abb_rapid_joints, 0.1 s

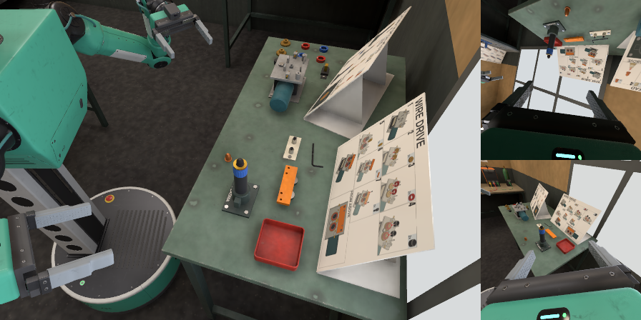R joints 3 54 55 136 -80 86 -16, 395 -406 352, 78 50 -36, 60 -75 27, 110. L joints 33 40 -1 142 -104 77 12, 464 166 302, 57 -75 -34, 78 62 -4, 110. Torso joints 603. Camera 622 -596 762, -2 62 -78, 100 2 -2
T_ROB_R: MoveAbsJ [3.0,53.9,55.5,136.1,-80.1,86.2,-15.6], vmax, fine, tool0;
T_ROB_R: g_MoveTo 110.0;
T_ROB_L: MoveAbsJ [32.6,39.9,-1.4,142.3,-104.5,77.3,11.7], vmax, fine, tool0;
T_ROB_L: g_MoveTo 110.0;
Set_torso [602.9];

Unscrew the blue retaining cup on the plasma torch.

T_ROB_L: MoveAbsJ [39.8,40.3,-8.0,139.5,-102.8,81.4,11.5], vmax, fine, tool0;
